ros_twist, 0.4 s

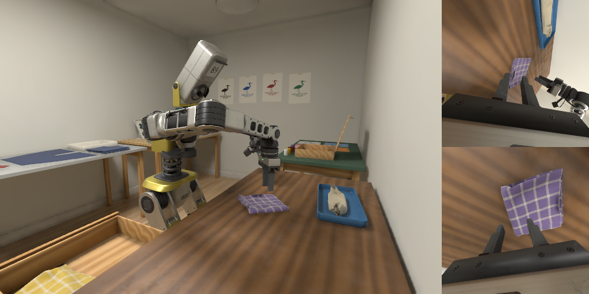R 444 -30 905, 0 0 -100, -60 80 0, 48. L 330 268 949, 48 -59 -66, 41 -51 75, 24. Base. Camera 666 -860 1203, -46 87 -17, 89 46 0

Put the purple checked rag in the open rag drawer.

right_twist: {linear: {x: 0.009, y: -0.004, z: -0.090}, angular: {x: 0.00, y: 0.00, z: 0.04}}
right_gripper: {position: 0.048}
left_twist: {linear: {x: 0.000, y: 0.000, z: 0.000}, angular: {x: 0.00, y: 0.00, z: 0.00}}
left_gripper: {position: 0.024}
cmd_vel: {linear: {x: 0.000, y: 0.000}, angular: {z: 0.000}}
